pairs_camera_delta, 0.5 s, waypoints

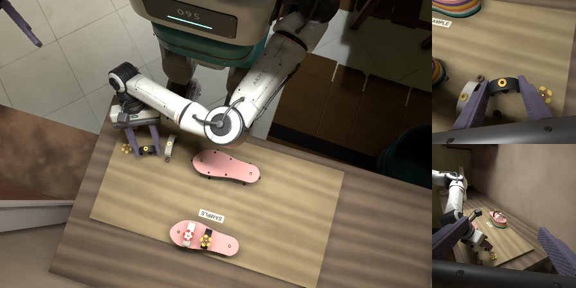R -464 -189 780, 65 76 5, -76 65 0, 128. L -205 20 1030, 9 72 69, -99 14 -1, 52. Base. Camera 1072, -1 -16 -99

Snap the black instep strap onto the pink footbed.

R: position x=+0 y=+0 z=+0 | L: position x=+37 y=+0 z=-52 rotation rx=+5.8 ry=+3.1 rz=+18.0 grip=-10
